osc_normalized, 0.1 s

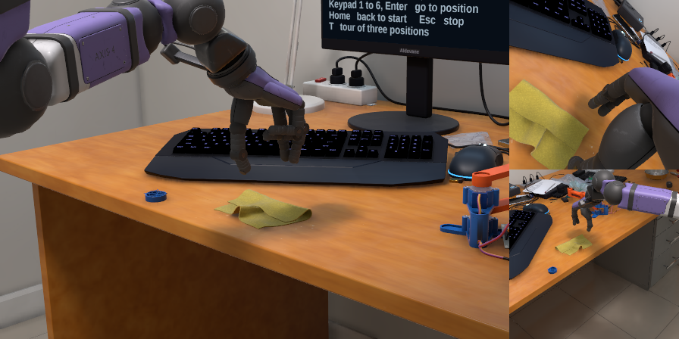R 471 105 89, 1 -1 -100, 100 -9 1, 62, tips 15 9 122, 24 86 123, 6 86 123, -9 31 79, -18 33 70. Camera -297 -702 368, 65 71 -26, 73 -68 -3

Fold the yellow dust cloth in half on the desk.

[0.019, -0.020, -0.064, -0.017, -0.008, -0.012, -0.33, 0.000, 0.000, 0.000, 0.000, 0.000, 0.000, 0.000, 0.000, 0.000, 0.000, 0.000, 0.000, 0.000, 0.000, 0.000]
